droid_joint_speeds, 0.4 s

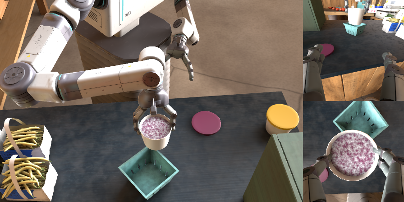R joints 62 71 -51 119 -115 98 -3, 476 -342 175, 20 -21 -96, -72 -70 0, 90, tips 0 -57 146, 12 50 147, -12 50 147. L joints -14 32 -34 127 -117 21 -144, 328 -60 110, 48 -85 -23, -87 -49 0, 126, tips 0 76 146, 12 -74 147, -12 -74 146. Torso joints 228. Camera 881 -786 1025, -44 47 -77, 75 66 -3

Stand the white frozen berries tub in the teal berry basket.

[-0.02, 0.11, 0.05, -0.39, 0.00, -0.13, -0.22, 0.40, 0.000, 0.000, 0.000, 0.000, 0.000, 0.000, 0.000, 0.000, 0.000, 0.00, 0.00, 0.00, 0.00, 0.00, 0.00, 0.00, 0.00, 0.000, 0.000, 0.000, 0.000, 0.000, 0.000, 0.000, 0.000, 0.000, 0.000]
